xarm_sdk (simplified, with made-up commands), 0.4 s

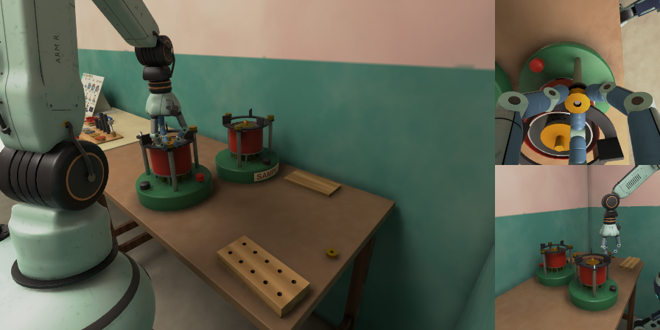R 311 83 222, 0 0 -100, -53 85 0, 22, tips 0 -19 146, 17 9 145, -16 9 146. Base. Camera -246 -485 506, 79 44 -43, 48 -88 -2
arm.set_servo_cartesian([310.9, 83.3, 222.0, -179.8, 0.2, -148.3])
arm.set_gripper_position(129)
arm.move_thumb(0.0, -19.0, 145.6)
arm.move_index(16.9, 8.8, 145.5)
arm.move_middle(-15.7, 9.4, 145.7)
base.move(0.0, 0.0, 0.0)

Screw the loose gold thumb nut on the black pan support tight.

arm.set_servo_cartesian([310.8, 83.3, 222.5, -180.2, 0.0, -199.9])
arm.set_gripper_position(39)
arm.move_thumb(0.0, -8.7, 141.0)
arm.move_index(2.8, 3.1, 138.5)
arm.move_middle(-1.7, 0.5, 137.7)
base.move(0.0, -0.1, 0.0)
